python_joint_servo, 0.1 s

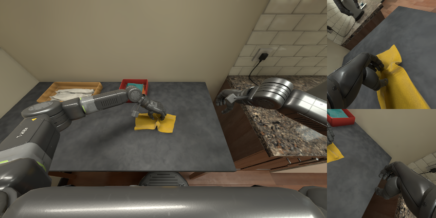R joints 53 76 -54 132 57 -69 48, 394 -283 173, 0 0 -100, 99 14 0, 34, tips 15 22 124, 21 71 125, 4 71 125, -12 71 121, -27 74 109. L joints 66 34 -86 93 93 -50 -40, 423 37 31, 0 -1 -100, 0 100 -1, 36, tips 15 -21 124, 21 -74 126, 4 -70 125, -13 -73 122, -29 -74 110. Torso joints 369. Base. Head 0 53. Camera 68 -1 593, 60 0 -80, 0 -100 0
right.servo_j([0.931, 1.334, -0.948, 2.298, 0.994, -1.202, 0.842])
right.gripper.move(0.034)
right.move_thumb(0.015, 0.022, 0.124)
right.move_index(0.021, 0.071, 0.125)
right.move_middle(0.004, 0.071, 0.125)
right.move_ring(-0.012, 0.071, 0.121)
right.move_little(-0.027, 0.074, 0.109)
left.servo_j([1.160, 0.599, -1.506, 1.621, 1.629, -0.878, -0.704])
left.gripper.move(0.036)
left.move_thumb(0.015, -0.021, 0.124)
left.move_index(0.021, -0.074, 0.126)
left.move_middle(0.004, -0.070, 0.125)
left.move_ring(-0.013, -0.073, 0.122)
left.move_little(-0.029, -0.074, 0.110)
torso.move(0.369)
base.move(0.000, 0.000, 0.000)
head.move(0.000, 0.918)

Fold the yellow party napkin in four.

right.move_middle(0.004, 0.072, 0.125)
right.move_little(-0.027, 0.074, 0.110)
left.gripper.move(0.040)
left.move_thumb(0.015, -0.018, 0.124)
left.move_index(0.021, -0.075, 0.126)
left.move_middle(0.004, -0.074, 0.125)
left.move_ring(-0.013, -0.074, 0.122)
left.move_little(-0.027, -0.077, 0.109)
